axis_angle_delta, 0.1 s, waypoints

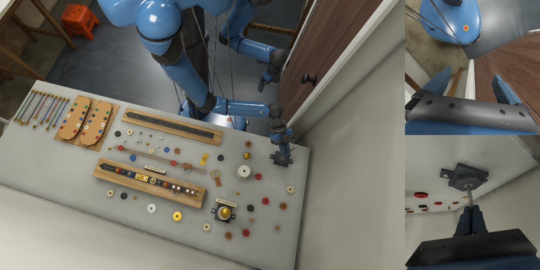R 584 41 886, 79 -21 -58, 25 97 0, 10. L 236 238 876, 0 0 -100, 0 100 0, 94. Base. Camera 607 -420 1953, -30 18 -94, 59 80 -4

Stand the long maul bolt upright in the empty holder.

right position: 0.0 0.0 0.0; rotation: -0.04 0.97 0.24 0.1; gripper: 2.6
left position: 0.0 0.0 0.0; rotation: 0.45 -0.89 -0.12 0.4
base: 0.1 0.0 0.0
